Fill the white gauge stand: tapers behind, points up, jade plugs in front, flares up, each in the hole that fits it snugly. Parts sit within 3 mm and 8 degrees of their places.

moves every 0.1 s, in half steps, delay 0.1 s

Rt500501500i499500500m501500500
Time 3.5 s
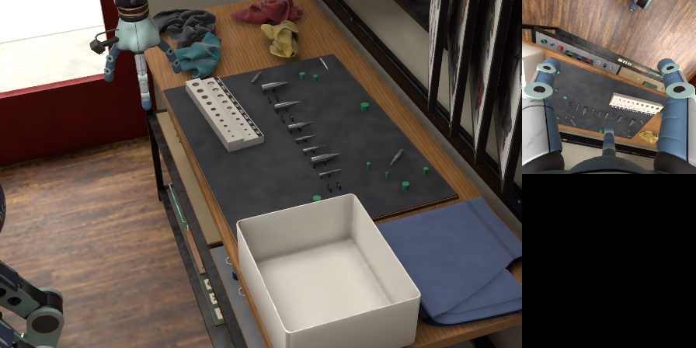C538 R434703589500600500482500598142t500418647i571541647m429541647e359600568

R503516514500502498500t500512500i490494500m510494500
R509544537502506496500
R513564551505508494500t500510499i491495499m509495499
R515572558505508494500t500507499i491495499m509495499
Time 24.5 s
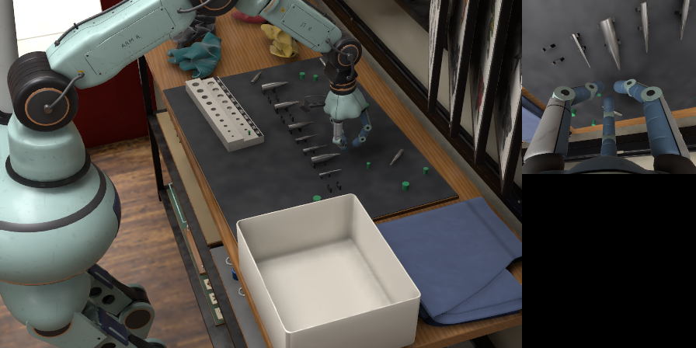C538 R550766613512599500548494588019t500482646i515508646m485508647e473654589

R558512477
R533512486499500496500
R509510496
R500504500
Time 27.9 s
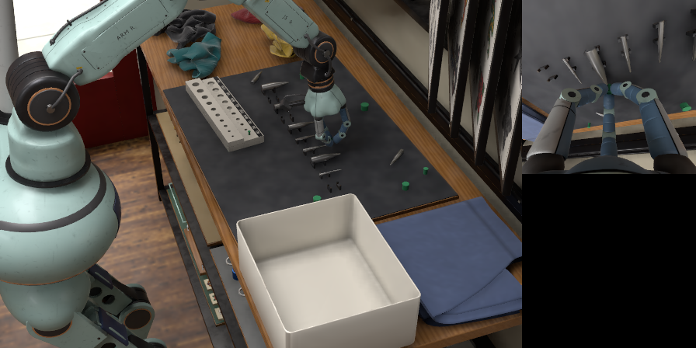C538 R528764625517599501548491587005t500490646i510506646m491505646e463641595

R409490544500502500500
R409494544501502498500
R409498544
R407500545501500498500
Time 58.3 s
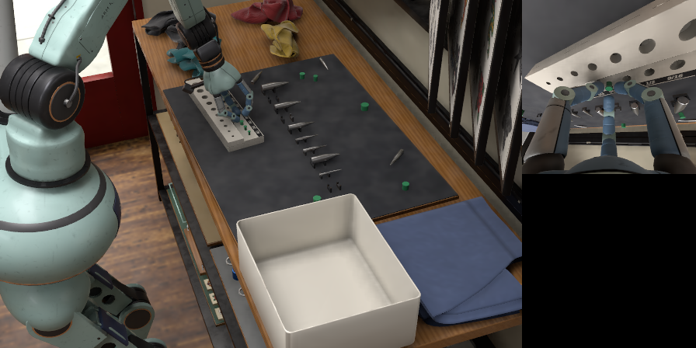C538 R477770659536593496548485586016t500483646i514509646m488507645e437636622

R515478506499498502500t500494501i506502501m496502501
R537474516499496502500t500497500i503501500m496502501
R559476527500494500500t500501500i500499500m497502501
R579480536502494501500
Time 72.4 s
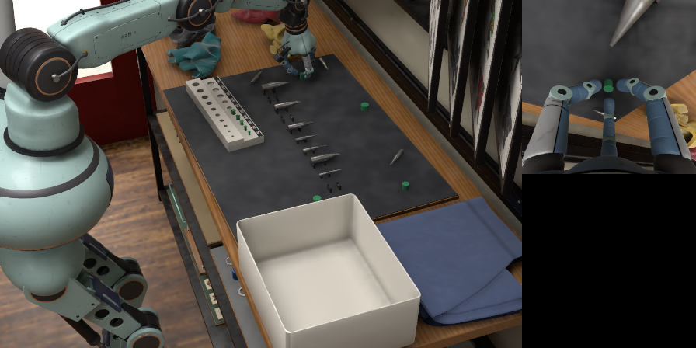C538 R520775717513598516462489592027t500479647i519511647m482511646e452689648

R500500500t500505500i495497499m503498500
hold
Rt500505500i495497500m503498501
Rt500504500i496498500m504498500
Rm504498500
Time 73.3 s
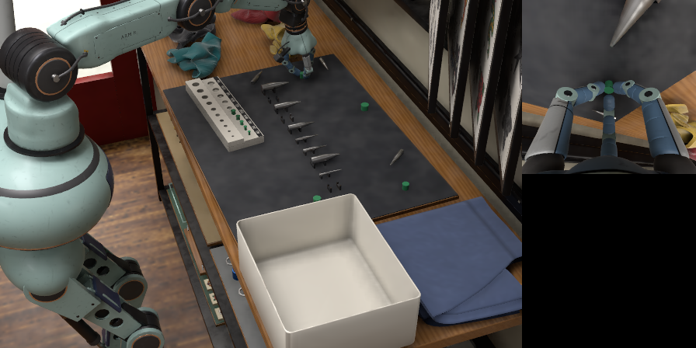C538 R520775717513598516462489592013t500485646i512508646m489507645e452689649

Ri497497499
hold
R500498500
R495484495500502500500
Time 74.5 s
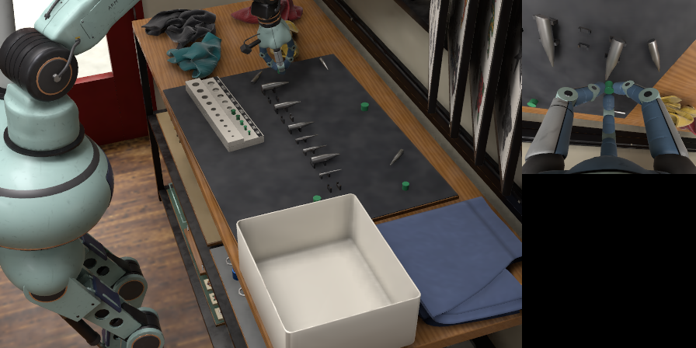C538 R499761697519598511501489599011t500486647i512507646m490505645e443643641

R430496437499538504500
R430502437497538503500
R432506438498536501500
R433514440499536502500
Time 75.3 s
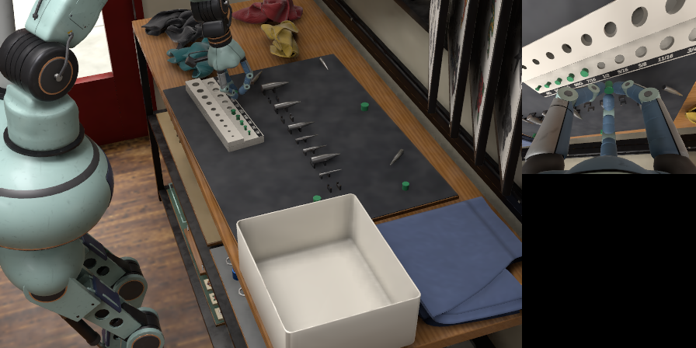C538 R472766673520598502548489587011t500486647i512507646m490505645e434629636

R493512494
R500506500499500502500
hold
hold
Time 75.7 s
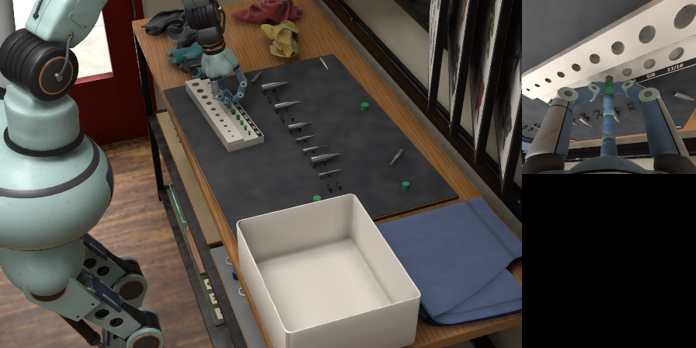C538 R472767672520598501550489586011t500486647i512507646m490505645e435630637

hold
hold
R498502499501500498500
R498506499
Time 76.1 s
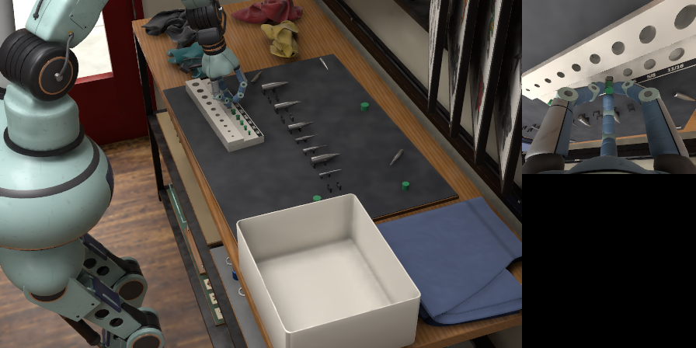C538 R471768672521598501550489586011t500486647i512507646m490505645e435630637

R496510501501500498500
R498510501501500498500
R500508500501500498500
R504506501
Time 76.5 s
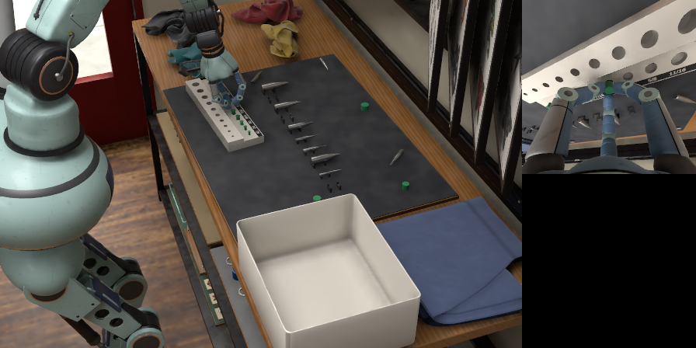C538 R471770672522598501550488586011t500486647i512507646m490505645e435631638

R504504501
R504504501
R502504499
hold
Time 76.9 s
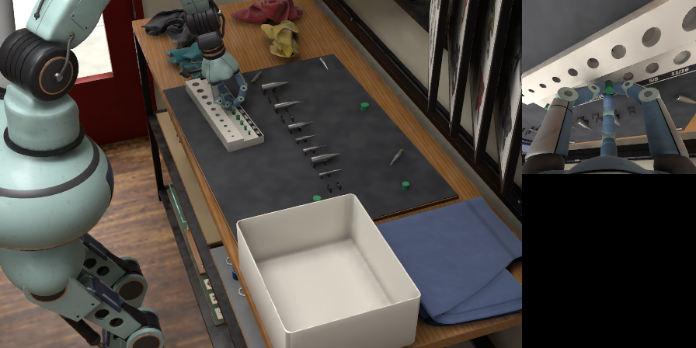C538 R472770672522598501550488586011t500486646i513507646m490505645e436632638

hold
hold
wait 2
Rt500502499i498497499
Rt500501500i499499500
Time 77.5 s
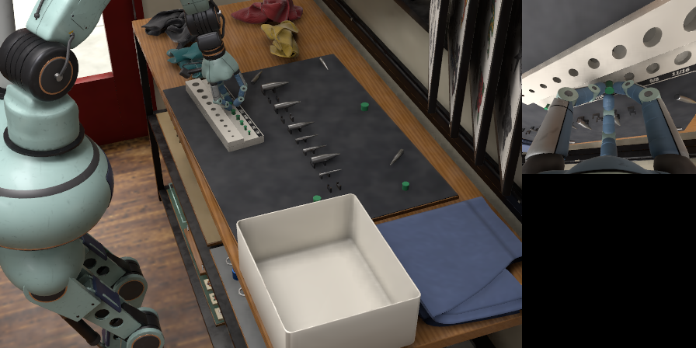C538 R472771672522598501550488586011t500486646i513508646m490505645e436632638

Rt500499500i501501500m499501500
Rt500496500i503502500m497502500
Rt500495500i504502500m496502500
hold
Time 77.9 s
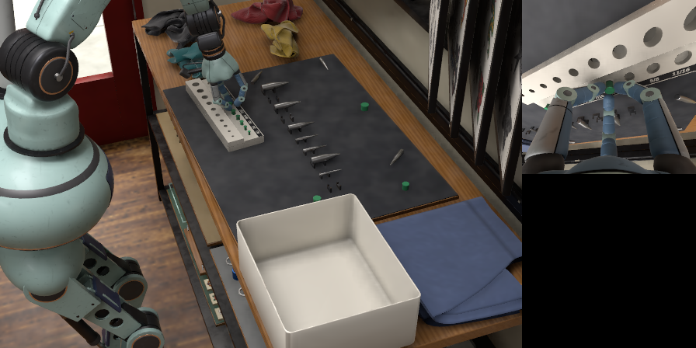C538 R472771672522598501550488586015t500484646i514509646m487507645e436632638

Ri503501500m498501500
Rt500497501i503501500
Rt500497501
Rt500496501i503500501
Ri502500501
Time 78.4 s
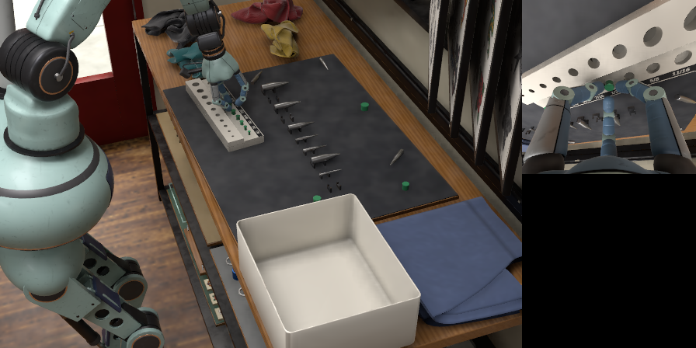C538 R472771672522598501550488586021t500482646i517510646m485508645e436632638

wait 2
R505488497t500494502i504501501m497502501
R513474491t500493502m496503501
R532468475t500498500i501501500
R550470460
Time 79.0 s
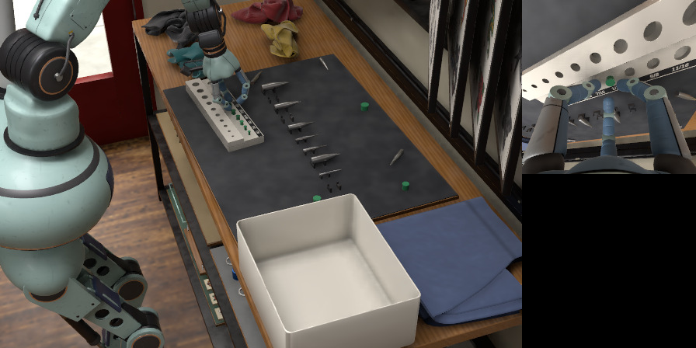C538 R475766669522598501550488586029t500476647i520511647m482510646e436629635

R569472446501498498500t500502500
R579476439t500501500
R582482435t500501500
R582486435499500498500
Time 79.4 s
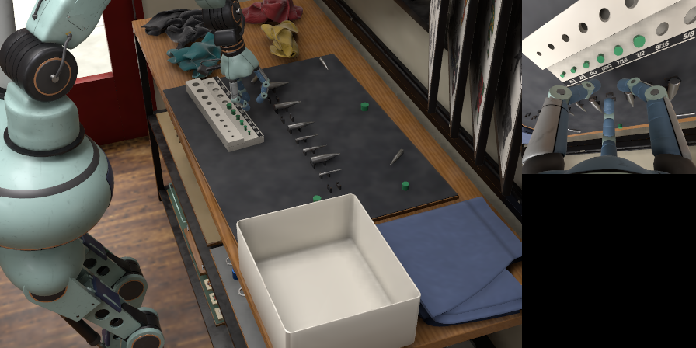C538 R489761658523597502549487586028t500477647i520511647m482511646e441627625

R586486436
R584488436499498498500
R584492434
R584494434
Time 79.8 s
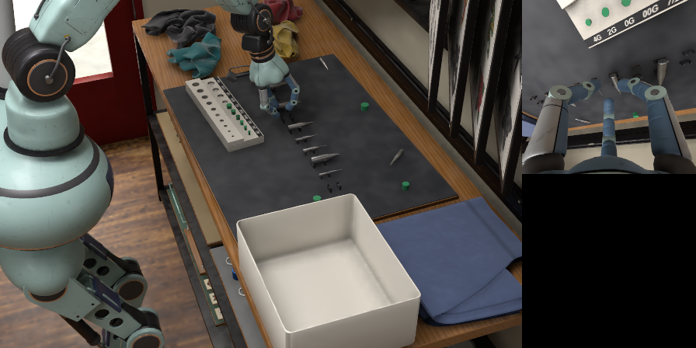C538 R510758642524597502548487587028t500478647i520511647m482511646e448629616

R584496434499500498500
R584498434
R583500433499498498500
R584502434
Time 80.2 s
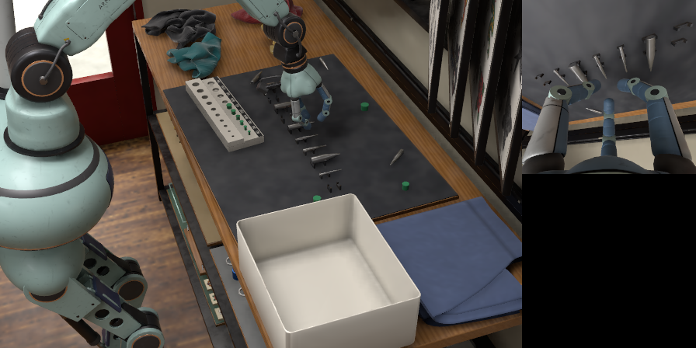C538 R527758629525597501547487587028t500478647i520511647m481511646e456634608

R584504436499498498500
R584506434
R584508434499500496500
R584512436
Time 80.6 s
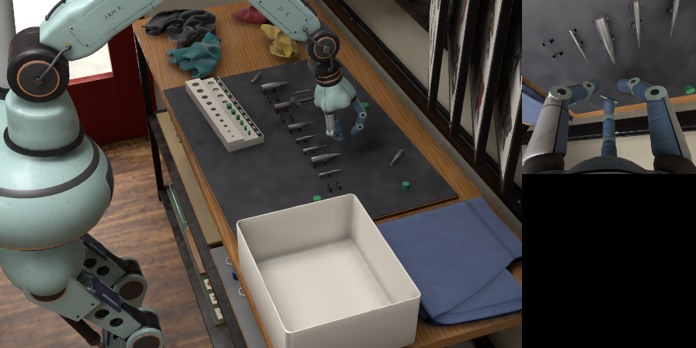C538 R545759615525597501546487588028t500478647i520511647m481511646e465644601

R582514435
R582516435499498498500
R578518441
R571520447
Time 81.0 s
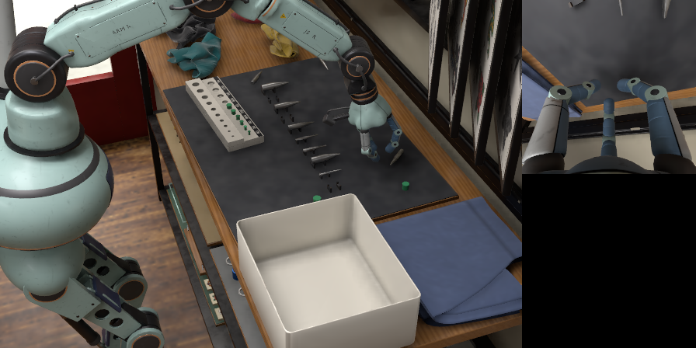C538 R564762601526597501545487588028t500478647i520511647m481511646e473661593

R558520456501500496500
R544518467
R526514480
R507512496
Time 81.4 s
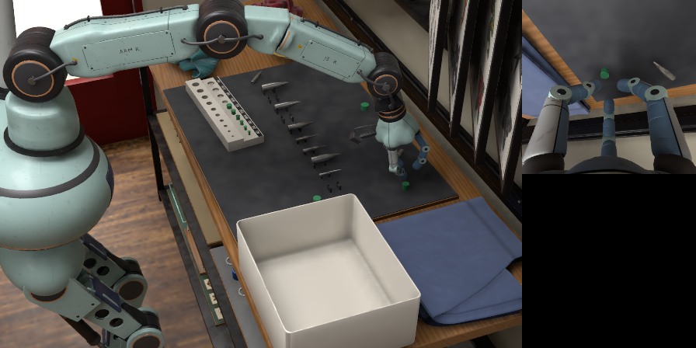C538 R575766592527596501545486588028t500478647i520511647m481511646e476677589

hold
hold
hold
hold
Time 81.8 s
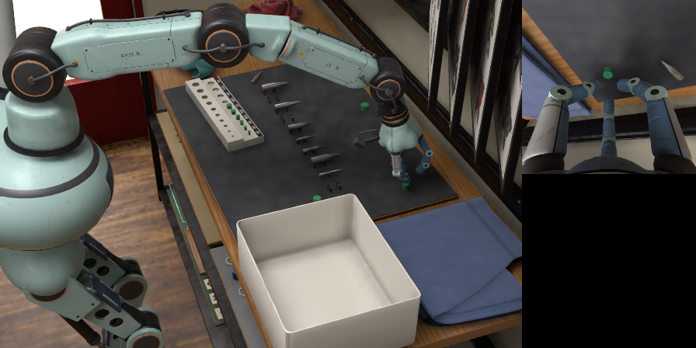C538 R575767592528596501545486588028t500478647i520511647m481511646e476677589

hold
R502514499
R503530497
R501534498
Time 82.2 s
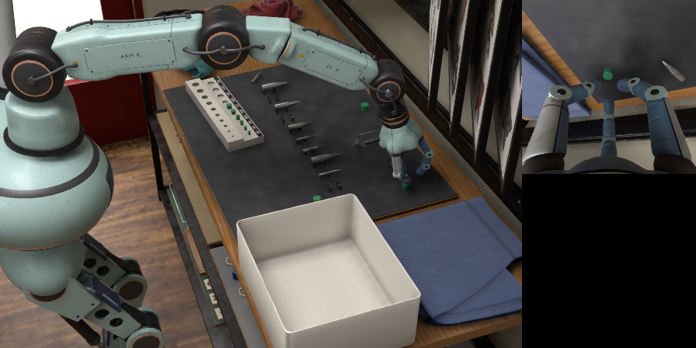C538 R576771591528596501545486588028t500478647i520511647m481511646e477680588

R500528500
R500518500
R500510500
hold
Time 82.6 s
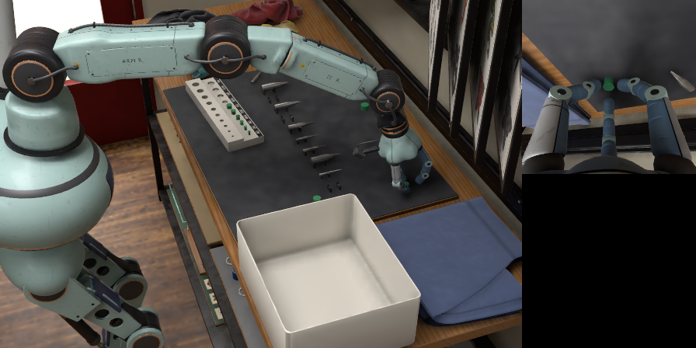C538 R576775592528596501545486588028t500478647i520511647m481511646e477684588

R500502500
Rt500505500i495497500m503498501
hold
Rt500505500i495497500m504498500
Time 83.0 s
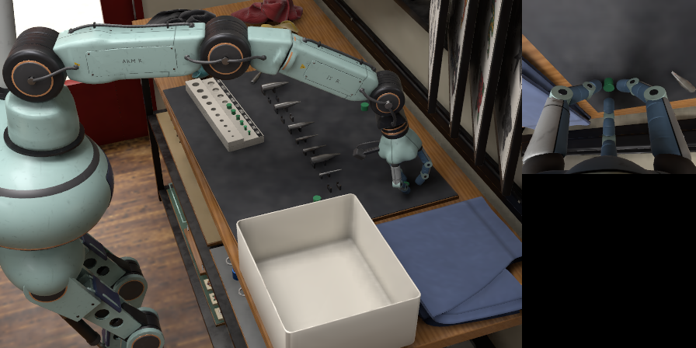C538 R576775592528596501545486588021t500482647i516509647m484509647e477684588

Rt500502499i498499499m502499499
Rt500503499i496498498m504498498
hold
Rt500503499i497497499m503498499
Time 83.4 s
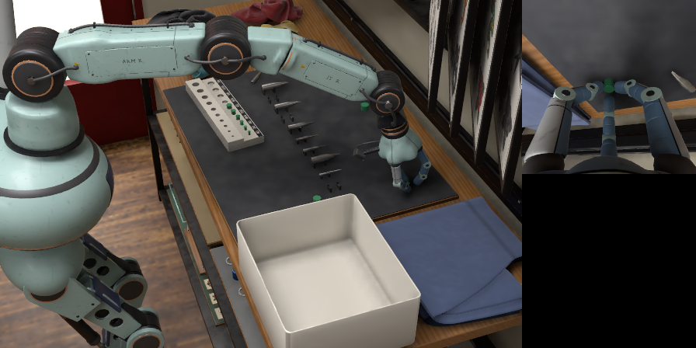C538 R576775592528596501545486588016t500484646i514509646m487508646e477684588

hold
hold
R495484505
R484466512t500503499
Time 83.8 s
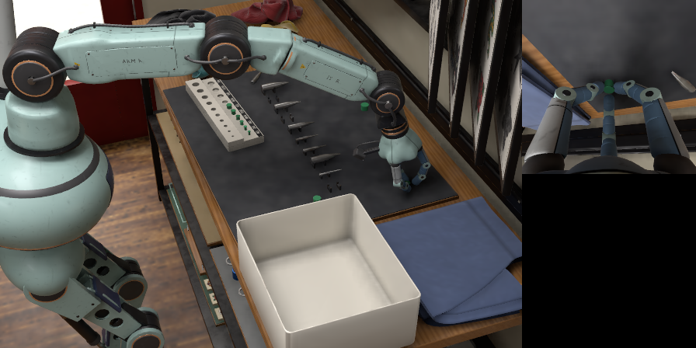C538 R575773592528596501545486588014t500484646i513509646m489506645e477682589

R465456528498500499500
R449456542
R436456553499500502500
R427460561
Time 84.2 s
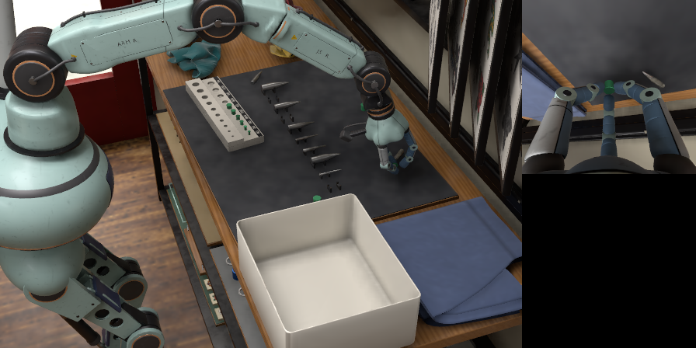C538 R565764600528596501545486588013t500485646i513508646m489506645e472660594

R422464564499502504500
R420470565
R422476564
R420478565
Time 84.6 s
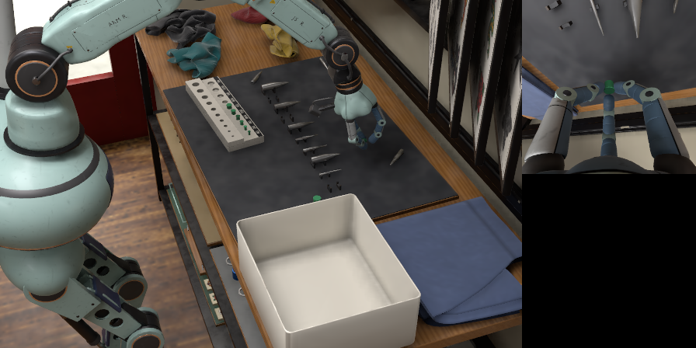C538 R548757614528596500546487588013t500485646i513509646m489506645e464643602

R419482567499502502500
R419484567
R419488567
R420492565499500504500i499496499m501500500
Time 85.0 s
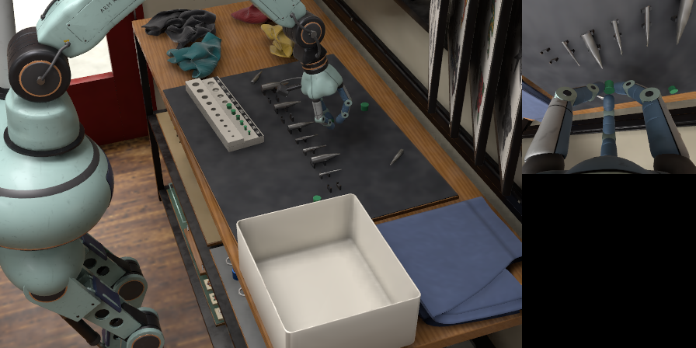C538 R530754629528596499547487588013t500485646i513509646m489506645e454632609

R419494567499502504500
R419498567
R419500567
R417504567498500501500
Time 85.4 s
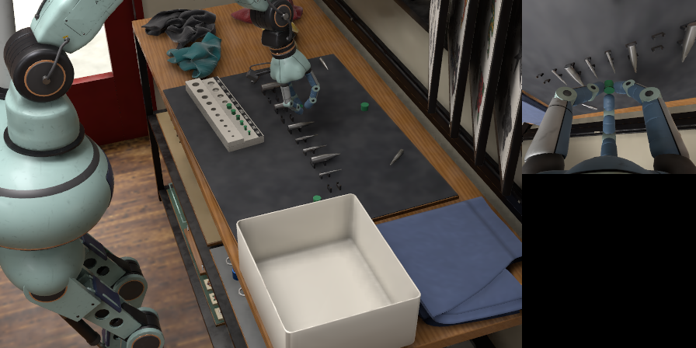C538 R510753645527596498547488587013t500485646i514508646m489506645e446626617

R417508569
R419512567499502502500
R422514566
R420516565
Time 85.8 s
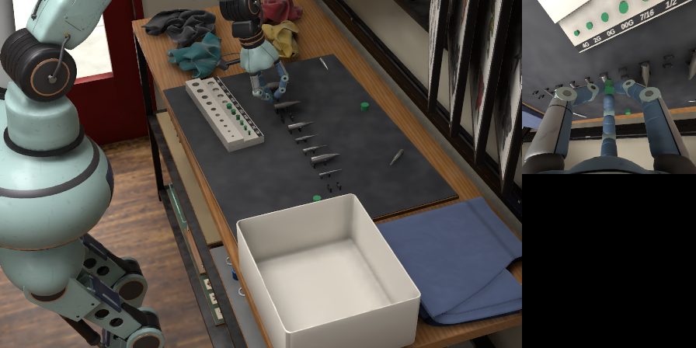C538 R492756660526596497548489587013t500485646i514508646m489506645e439625625

R420522565499502502500
R422526564
R428530559
R436532553
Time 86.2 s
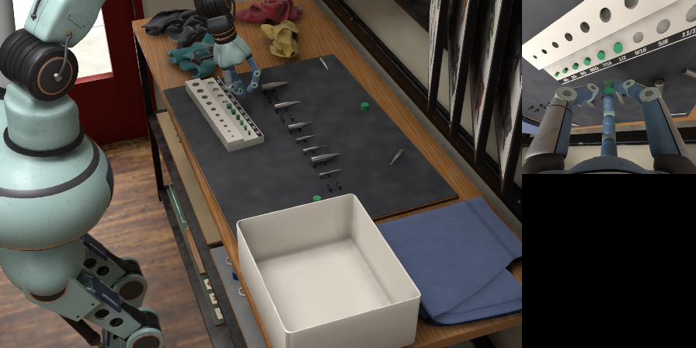C538 R477761672526597496549490586013t500485646i514508646m489506645e433627635

R449532542499500502500
R463530529
R479522515
R495512505
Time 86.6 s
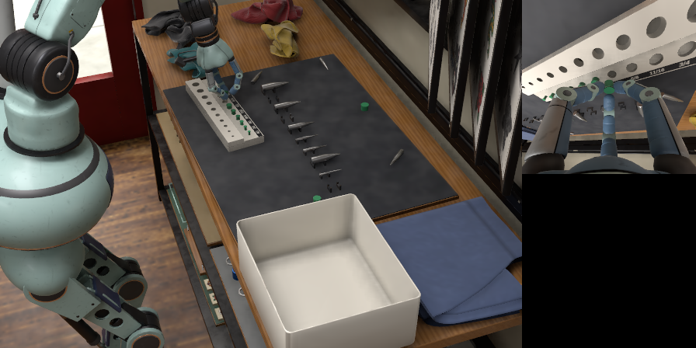C538 R468767679525597496549491586013t500485646i514508646m489506645e431631642

hold
R500502500502500501500
hold
hold
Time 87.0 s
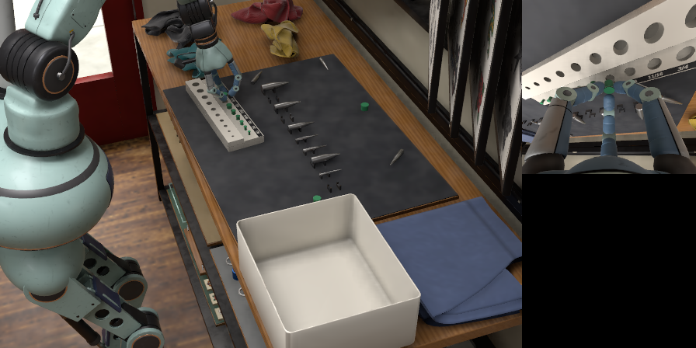C538 R468767679525597497549490586013t500485646i514508646m489506645e431632642

hold
R501502498504500501500
R499506498508500500500
R497510497512500501500
R497510497514500502500
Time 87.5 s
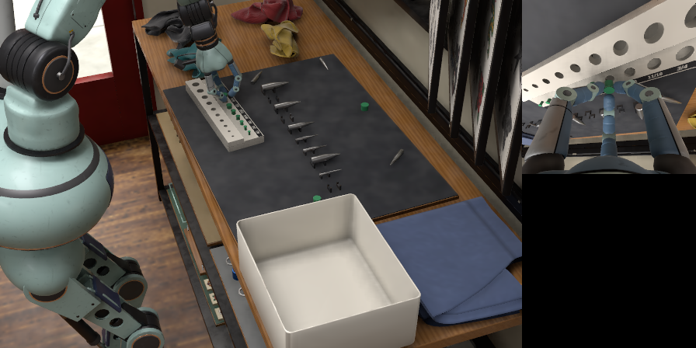C538 R468768679525597501550487586013t500485646i514508646m489506645e432632641

R501508498
R502506499
R504506501
R504506501
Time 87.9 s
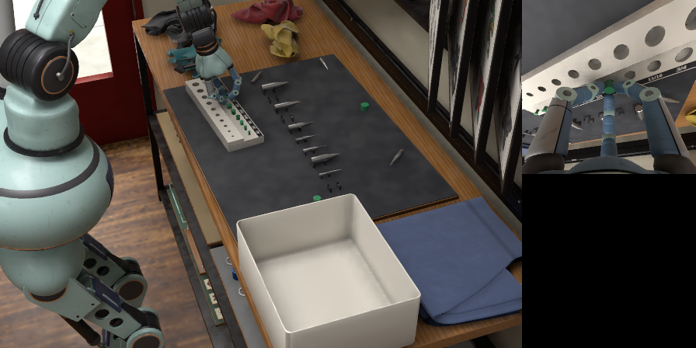C538 R468770679524597506550483585013t500485646i514508646m489506645e433632641

hold
R500500500
Rt500501500i497498499
hold
